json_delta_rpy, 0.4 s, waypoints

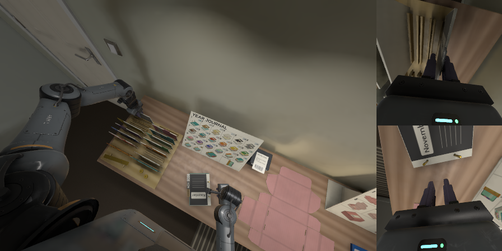R 244 -156 100, -2 3 -100, 88 47 0, 24. L 431 530 109, 0 -1 -100, 100 4 0, 20. Base. Head 29 68. Camera 210 27 983, 33 18 -93, 48 -88 0

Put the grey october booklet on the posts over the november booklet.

{"right": {"position": {"x": 0.0, "y": 0.2, "z": 0.0}}, "left": {"position": {"x": 0.0, "y": -1.0, "z": -16.9}, "rotation": {"roll": 0.2, "pitch": -0.3, "yaw": 0.0}}, "base": {"forward": 0.0, "left": -0.2, "turn_left": 0.0}}
